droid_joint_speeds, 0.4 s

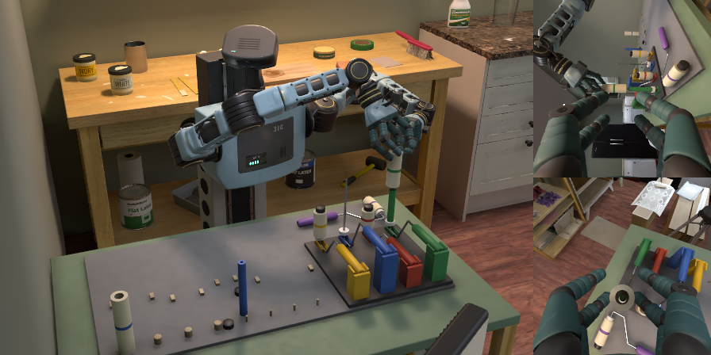R joints 127 -8 -90 60 -91 81 -32, 539 134 261, 65 14 -75, 22 -98 1, 41, tips 18 -29 131, 19 29 131, -19 22 131, -19 -22 131. L joints 72 123 -79 124 10 59 81, 363 310 177, 49 -87 -1, -2 0 -100, 34, tips 18 26 131, 19 -25 130, -19 -25 131, -19 25 131. Torso joints 510. Base. Camera 1610 -910 950, -76 46 -46, 53 85 -1

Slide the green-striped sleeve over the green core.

[-0.05, 0.03, -0.04, 0.10, -0.04, -0.05, 0.07, 0.63, 0.000, 0.000, 0.000, 0.000, 0.000, 0.000, 0.000, 0.000, 0.000, 0.000, 0.000, 0.000, 0.00, 0.00, 0.00, 0.00, 0.00, 0.00, 0.00, 0.68, 0.000, 0.000, 0.000, 0.000, 0.000, 0.000, 0.000, 0.000, 0.000, 0.000, 0.000, 0.000, 0.000, 0.000, 0.000, 0.000]
